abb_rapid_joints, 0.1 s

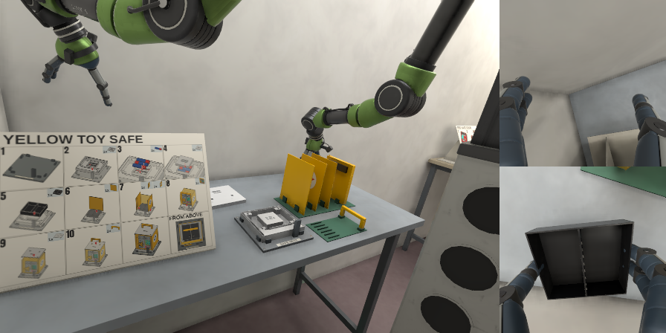R joints 9 9 68 -39 -67 -94, 514 -345 62, 3 5 -100, -16 99 4, 104, tips 0 -61 146, 12 60 147, -12 60 147. L joints 31 40 64 34 -110 20, 701 478 339, 59 -2 -80, -50 -79 -35, 126, tips 0 75 145, 12 -74 147, -12 -74 147. Torso joints 830. Base. Camera -138 570 410, 72 -62 -32, -62 -78 11
T_ROB_R: MoveAbsJ [8.9,8.6,68.2,-38.5,-66.7,-94.4], vmax, fine, tool0;
T_ROB_R: g_MoveTo 103.8;
T_ROB_R: Set_thumb [0.0,-60.6,146.1];
T_ROB_R: Set_index [11.5,60.2,146.8];
T_ROB_R: Set_middle [-11.5,60.5,147.2];
T_ROB_L: MoveAbsJ [31.4,39.5,63.6,33.5,-110.0,20.4], vmax, fine, tool0;
T_ROB_L: g_MoveTo 126.1;
T_ROB_L: Set_thumb [0.0,75.2,145.4];
T_ROB_L: Set_index [11.5,-74.1,146.5];
T_ROB_L: Set_middle [-11.5,-74.1,146.5];
Set_torso [830.3];
Set_base [0.0,0.0,0.0];

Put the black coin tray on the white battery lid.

T_ROB_R: MoveAbsJ [2.5,10.3,70.2,-31.8,-86.2,-68.2], vmax, fine, tool0;
T_ROB_R: g_MoveTo 89.0;
T_ROB_R: Set_thumb [0.0,-51.5,147.4];
T_ROB_R: Set_index [11.5,51.6,147.9];
T_ROB_R: Set_middle [-11.5,53.5,148.1];
T_ROB_L: MoveAbsJ [31.3,39.6,63.4,33.5,-110.0,20.4], vmax, fine, tool0;
Set_base [0.1,0.1,0.0];
